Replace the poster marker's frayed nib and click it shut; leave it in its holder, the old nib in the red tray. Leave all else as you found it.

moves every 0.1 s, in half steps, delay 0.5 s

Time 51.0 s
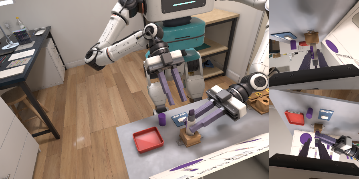C536 R527599356519571432596500527034e449580424 L530617345411533469532500405026e628549411

R502510490
R503504496
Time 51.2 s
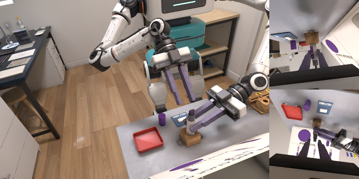C536 R531596351519571432596500527034e454579419 L530617345411533469532500405026e628549411

hold
R500500500500502500500
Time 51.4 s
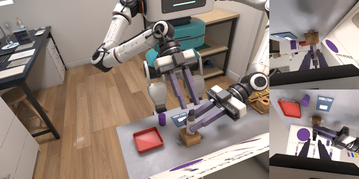C536 R533598346519571432596500527034e457580418 L530617345411533469532500405026e628549411

R500500500500502500466
hold
